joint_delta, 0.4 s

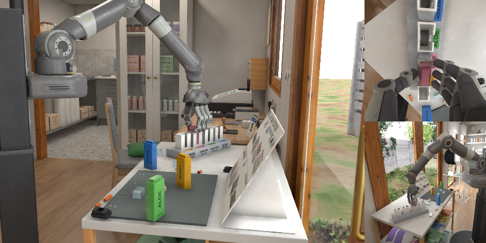R joints -22 55 -27 91 16 48 38, 660 15 129, 1 -5 -100, 38 -92 5, 35, tips 0 -30 176, 30 27 178, 0 28 178, -30 28 178. Torso joints 892. Base. Camera -69 -1455 438, 41 90 -17, 91 -41 1

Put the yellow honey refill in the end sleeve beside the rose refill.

R498495498501496505500503t500499500i500501500m500501500r500501500 B500500500
